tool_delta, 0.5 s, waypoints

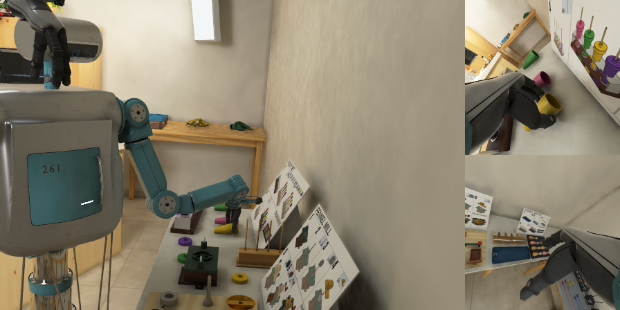R -323 51 784, 0 100 0, 71 0 -71, 96, tips 15 -12 123, 21 106 124, 4 106 125. L 43 636 1596, -1 100 0, 18 0 -98, 36, tips 15 -20 124, 21 -72 125, 4 -70 125. Base. Camera 662, 1 21 98, 100 -7 0

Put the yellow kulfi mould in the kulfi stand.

L494496454497508504484t501479495i500513497m500507498 B500500500
